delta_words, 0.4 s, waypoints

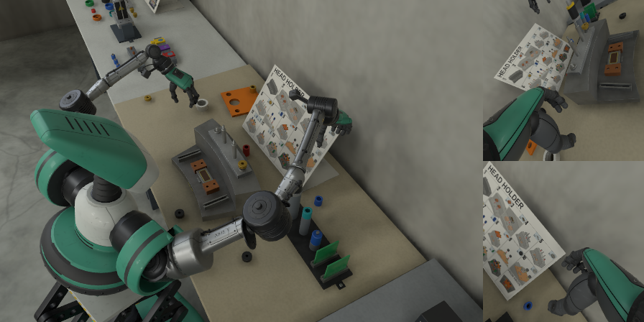R 263 867 895, 0 100 1, 66 0 75, 70, tips 15 4 125, 21 89 126, 4 89 125, -13 90 122, -28 92 108. L -230 992 1218, 0 100 0, -95 0 32, 50, tips 15 -15 124, 24 -79 126, 6 -79 125, -10 -41 66, -21 -39 60. Base. Camera 1168, 0 74 67, 100 1 0

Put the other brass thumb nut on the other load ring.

R right 0 tipaway 0 open 1t500499500i500500500m500500500r500500500l500500500 L left 63 down 35 away 65 ccw 32 open 1t500501500i500500500m500500500r500500500l500499499 B500500501
